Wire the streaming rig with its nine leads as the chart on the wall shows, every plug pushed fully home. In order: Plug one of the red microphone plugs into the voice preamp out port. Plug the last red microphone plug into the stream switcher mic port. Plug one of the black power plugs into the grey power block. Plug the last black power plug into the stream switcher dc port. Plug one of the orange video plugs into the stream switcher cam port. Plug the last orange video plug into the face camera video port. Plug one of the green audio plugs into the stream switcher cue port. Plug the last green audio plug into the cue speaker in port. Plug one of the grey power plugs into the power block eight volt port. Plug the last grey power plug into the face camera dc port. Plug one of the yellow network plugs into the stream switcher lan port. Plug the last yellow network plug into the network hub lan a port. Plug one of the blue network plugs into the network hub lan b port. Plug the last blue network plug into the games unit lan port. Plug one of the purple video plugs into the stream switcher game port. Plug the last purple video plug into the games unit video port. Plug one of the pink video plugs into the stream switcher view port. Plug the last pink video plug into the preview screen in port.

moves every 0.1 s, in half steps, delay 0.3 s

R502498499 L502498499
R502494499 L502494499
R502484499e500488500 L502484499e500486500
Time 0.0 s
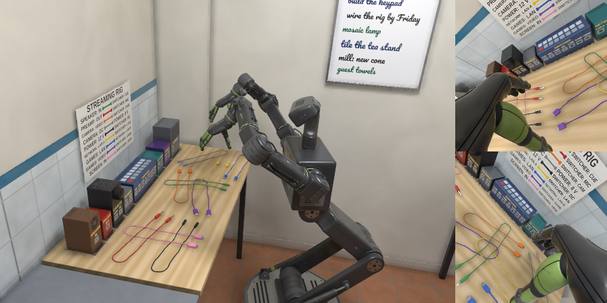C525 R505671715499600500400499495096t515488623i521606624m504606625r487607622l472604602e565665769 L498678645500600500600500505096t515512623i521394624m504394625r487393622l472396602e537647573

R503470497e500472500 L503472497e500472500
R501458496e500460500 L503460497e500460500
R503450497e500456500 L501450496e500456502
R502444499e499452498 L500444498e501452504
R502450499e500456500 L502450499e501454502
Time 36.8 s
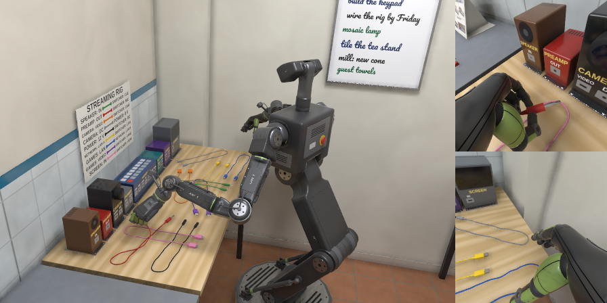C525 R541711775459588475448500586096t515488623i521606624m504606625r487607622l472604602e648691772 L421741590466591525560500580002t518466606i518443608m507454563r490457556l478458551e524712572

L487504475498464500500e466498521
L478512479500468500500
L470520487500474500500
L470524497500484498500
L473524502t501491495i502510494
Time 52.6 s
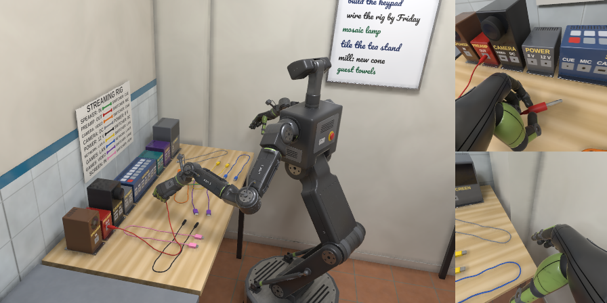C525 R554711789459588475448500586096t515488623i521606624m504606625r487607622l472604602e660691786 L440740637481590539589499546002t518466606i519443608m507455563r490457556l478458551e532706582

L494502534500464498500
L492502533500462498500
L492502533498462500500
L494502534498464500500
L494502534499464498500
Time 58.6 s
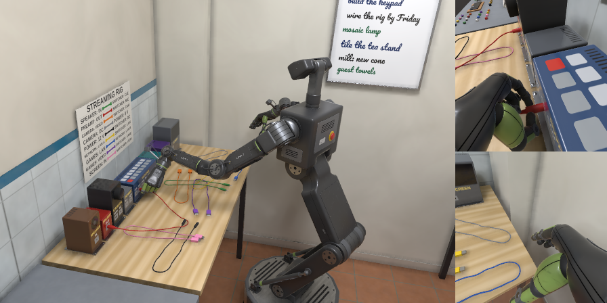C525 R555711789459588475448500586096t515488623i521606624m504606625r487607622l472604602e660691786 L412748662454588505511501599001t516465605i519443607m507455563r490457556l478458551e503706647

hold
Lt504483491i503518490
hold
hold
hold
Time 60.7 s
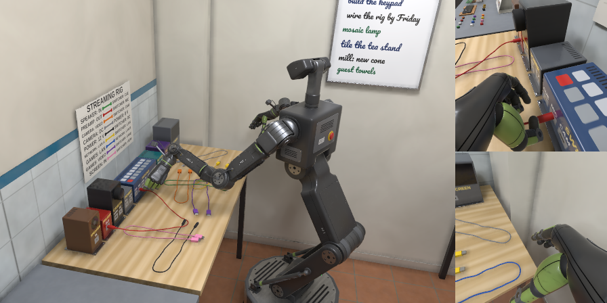C525 R554711789459588475448500585096t515488623i521606624m504606625r487607622l472604602e661691786 L417738659447584512521500598012t517472606i517434608m506457574r490460567l478461559e508713635

L543476455498538500500
L543474457499538498500e536480399
L543474457500538498500
L543476455500538498500
L543480455499538498500
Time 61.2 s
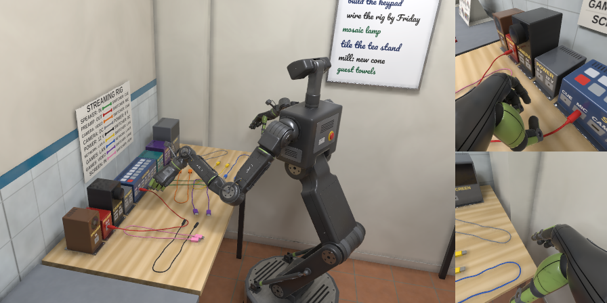C525 R554711789459588475448500586096t515488623i521606624m504606625r487607622l472604602e661691786 L429732647456585528554501584012t517472606i517434608m506457574r490460566l479461560e517715608

L543484457498538500500
L543494457498538500500
L543504457498538500500
L541516456498538500500
L541524456498538500500e566474454
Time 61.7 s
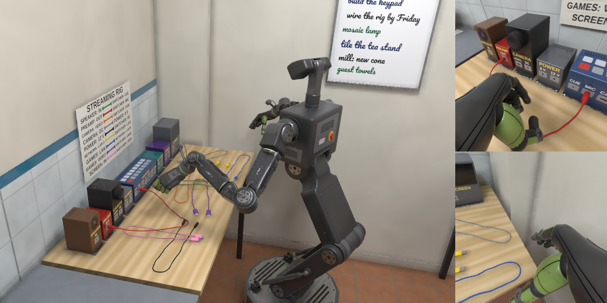C525 R554711789459588475448500586096t515488623i521606624m504606625r487607622l472604602e660691786 L441728636469586540580500560012t517472606i517434608m506457574r490460566l479461560e530708585

L543530455498536500500e561468457
L543530455498538500500
L543530457498538500500
L541530456498538500500e542472477
L541532456498536500500e541494493
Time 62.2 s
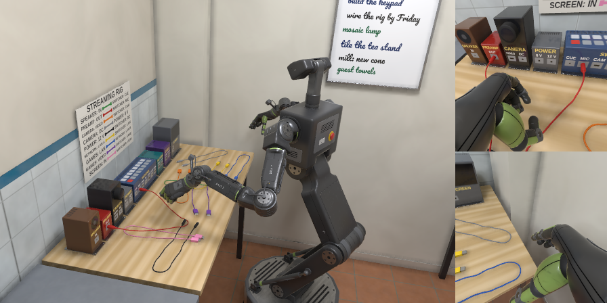C525 R554711789459588475448500586096t515488623i521606624m504606625r487607622l472604602e660691786 L453734625485587547596500529012t517472606i517434608m506457574r490460566l479461560e548701572

L541530458498536500500e538512505
L540528462498536500500e528510504
L536526467500534502500e518502500
L528520476498526501500
L519514482498518500500
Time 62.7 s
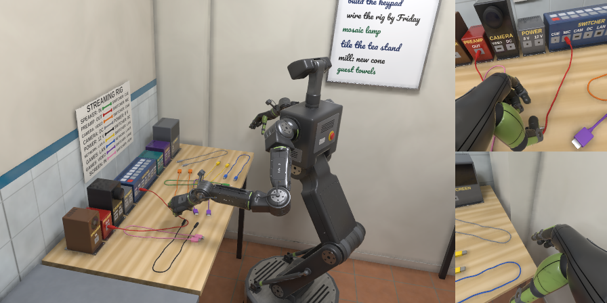C525 R554710789459588475448500586096t515488623i521606624m504606625r487607622l472604602e660691786 L464742613502588548600500496012t517472606i517434608m506457574r490460566l479461560e559696567

L510506492
hold
hold
hold
hold
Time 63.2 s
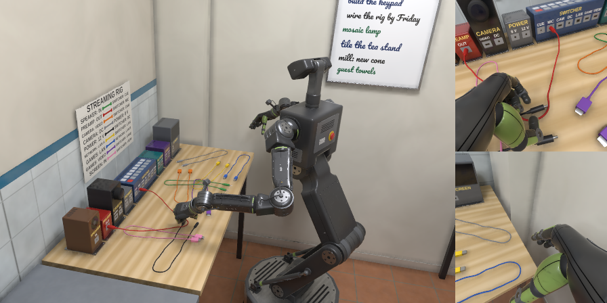C525 R554710788459588475448500586096t515488623i521606624m504606625r487607622l472604602e660691786 L470746608510588546598500479012t517472606i517434608m506457574r490460566l479461560e562697567

hold
hold
L500498502
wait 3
L493510504500502500500
L486520509
L479528512
L479532512
L484532509
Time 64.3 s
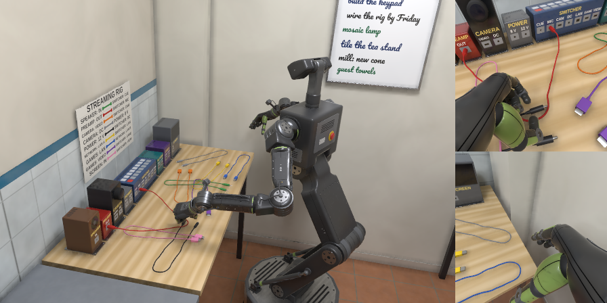C525 R554710788459588475448500586096t515488623i521606624m504606625r487607622l472604602e660691786 L469747609510588546598500478012t517472606i517434608m506457574r490460566l479461560e561697567

L490528506
L497524503
L500520502
L502512500
L502504500500502500500
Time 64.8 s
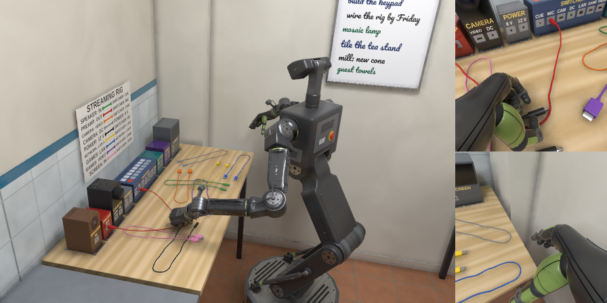C525 R554710788459588475448500586096t515488623i521606624m504606625r487607622l472604602e660691786 L465755611511588546597500478012t517472606i517434608m506457574r490460566l479461560e556701570

hold
L502502500500500500500
Lt499500501
Lt499495501i500505501
hold
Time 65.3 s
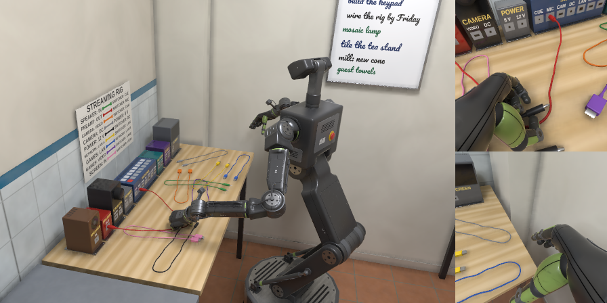C525 R554710789459588475448500586096t515488623i521606624m504606625r487607622l472604602e660691786 L465758611511588546597500477012t518472606i517434607m506457574r490460566l479461560e555702571

Li501505500
L500504502i501506500
Lt500499500i501506500
Lt499502500i500505500
Li500506500
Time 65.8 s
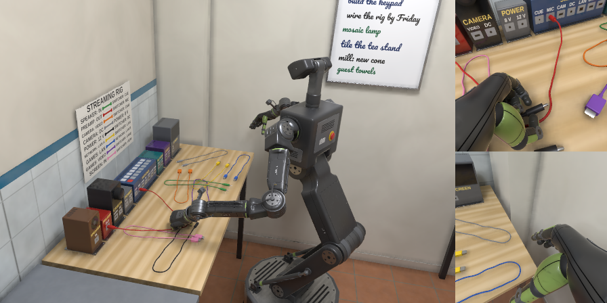C525 R555710789459588475448500586096t515488623i521606624m504606625r487607622l472604602e660691786 L465758611511588546597500477007t518469607i518438608m506457574r490460566l479461560e556702571

Li500505500
Li501505499
Lt500495499i501504498
Lt500488495i502509493m500500498r500500497l500500498
Lt501481491i503515489m500500497
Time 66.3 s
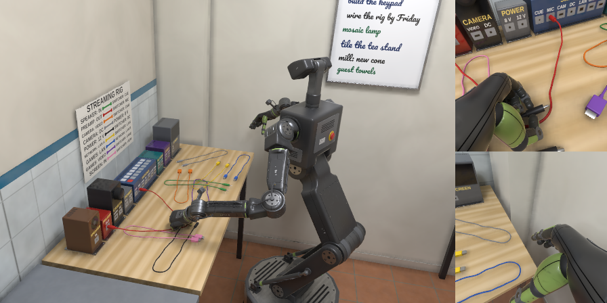C525 R554710789459588475448500586096t515488623i521606624m504606625r487607622l472604602e660691786 L464758611510588546597500477004t518471607i519446609m506457574r490460566l479461560e556702571

Lt501481489i503518487m500500497r500500497l501500497
Lt501482490m500500497r500500497
Lt501482490m500500497r500500497l501499498
Lm500500497r500500497l500500498
Lt501482489i504519487m500500497r500500497l500500498
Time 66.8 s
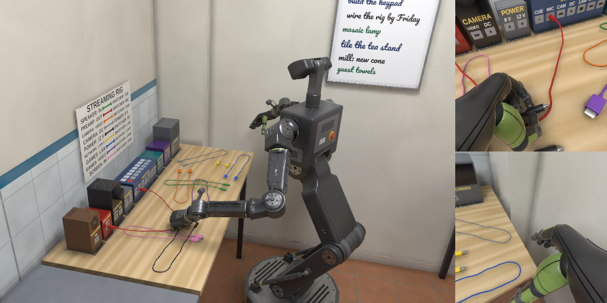C525 R554710789459588475448500586096t515488623i521606624m504606625r487607622l472604602e660691786 L465758611511588546597500477000t519467606i519447608m506457571r490460564l479461557e556702571

hold
Lm500500497r500499497l500499498
hold
L500502500
L500492500m500499498r500499498l500499498
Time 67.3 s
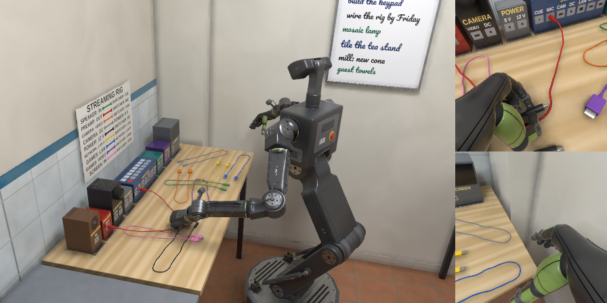C525 R554710789459588475448500586096t515488623i521606624m504606625r487607622l472604602e660691786 L465758611510588546597500477000t519466606i519447608m506457567r490460560l479460554e556702571

L500480500
L500470500t501483490i504518488r500499499
L502466500t500488493i503514491m500499499r500499499
L501466502t500491496i502511494m500499499
L501472502r499499499
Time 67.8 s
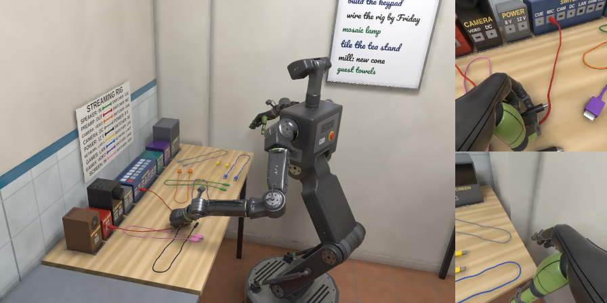C525 R554710788459588475448500586096t515488623i521606624m504606625r487607622l472604602e660691786 L464755611511588546597500477000t518466607i519446609m506456563r490458556l478458551e556702570

hold
L500494500t501491495
hold
hold
hold
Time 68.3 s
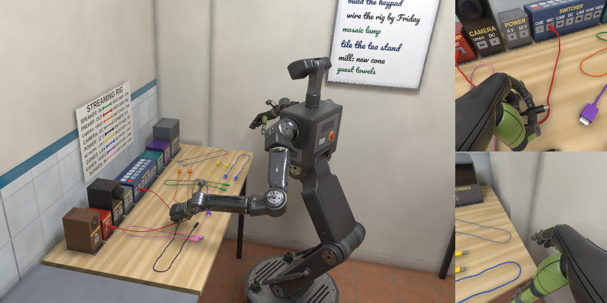C525 R554710789459588475448500586096t515488623i521606624m504606625r487607622l472604602e660691786 L465750611511588546597500477001t517466607i520446609m506455562r490457556l478458551e556699569

L500482500
L498466501500496500500
L490462508500486500500
L482470514498476500500e496482489
L473480518498470500500
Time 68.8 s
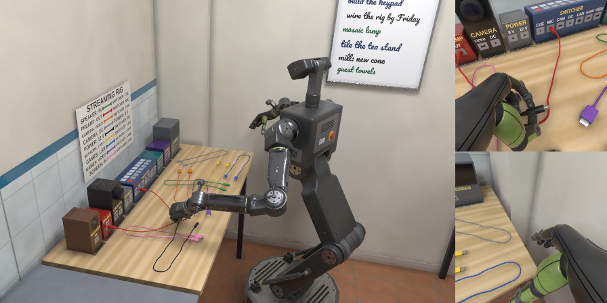C525 R554710788459588475448500586096t515488623i521606624m504606625r487607622l472604602e660691786 L464747611510588546598500478001t518466607i520446609m506455562r490457555l478458551e556698568

L470488522498466500500
L468490523498462501500
L468490523498462501500
L468490521500462500500
L470490522500462500500t502490494i501512492
